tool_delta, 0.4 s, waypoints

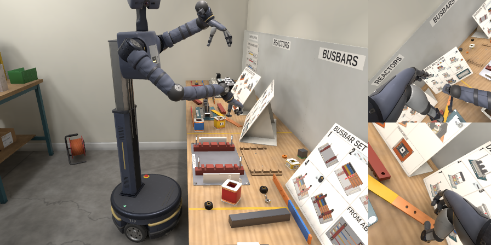R 310 569 1583, 0 100 0, 90 0 44, 27, tips 16 18 107, 16 76 107, 6 44 74, -10 40 66, -22 39 60. L 195 126 1565, 0 100 0, -97 0 26, 96, tips 15 12 123, 21 -106 124, 4 -106 125, -13 -107 122, -28 -104 102. Base. Camera 1464, 0 36 93, 100 1 0

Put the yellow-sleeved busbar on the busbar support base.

R499500554500500502499t500501500i500499500m500500500r500500500l500500500 L501500500500500500500 B500500500
